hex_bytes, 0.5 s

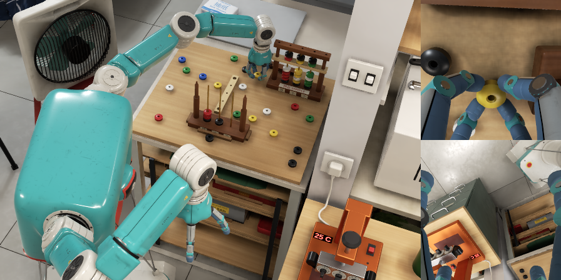R -9 1152 736, 0 100 0, 6 0 100, 126, tips 0 -73 123, 72 0 123, 0 72 123, -72 0 123. L 210 1559 1653, -1 100 1, 92 1 40, 22, tips 0 18 123, 17 0 123, 0 -17 123, -18 0 123. Base. Camera 2349, 2 76 65, 100 -3 0

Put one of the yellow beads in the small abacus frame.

8008008008008008000008008008008008008008008008008008008007AE777311800800800F11800800800800800800800800800800800800800800800
